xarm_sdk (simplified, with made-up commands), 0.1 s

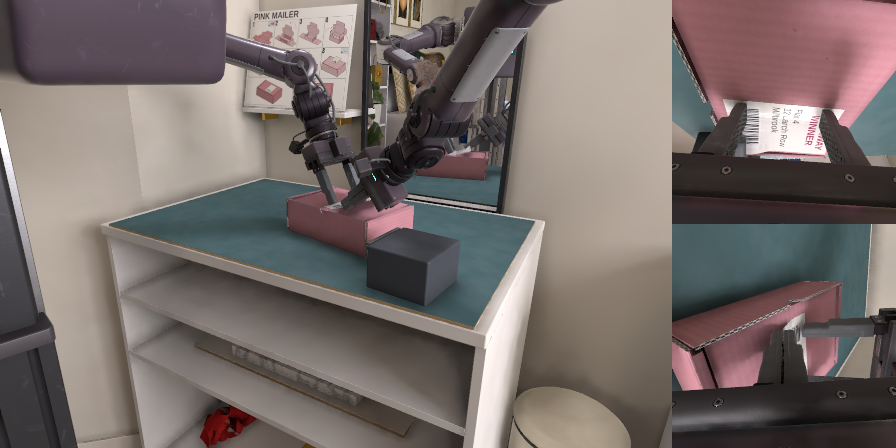R 494 83 99, -4 77 -64, -3 64 77, 0. L 540 142 95, 5 -47 -88, 100 5 3, 69. Base. Camera -113 -519 343, 65 69 -32, 73 -69 1
right.set_servo_cartesian([494.3, 82.9, 98.6, 130.0, 0.0, -177.0])
right.set_gripper_position(1)
left.set_servo_cartesian([540.2, 142.3, 95.5, 178.2, 28.0, 92.3])
left.set_gripper_position(537)
base.move(0.0, 0.0, 0.0)

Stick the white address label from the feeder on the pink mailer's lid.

right.set_servo_cartesian([495.1, 82.9, 99.1, 130.0, -0.2, -177.1])
right.set_gripper_position(116)
left.set_servo_cartesian([539.1, 142.5, 92.6, 178.4, 27.9, 92.3])
left.set_gripper_position(538)
base.move(0.1, 0.0, 0.0)
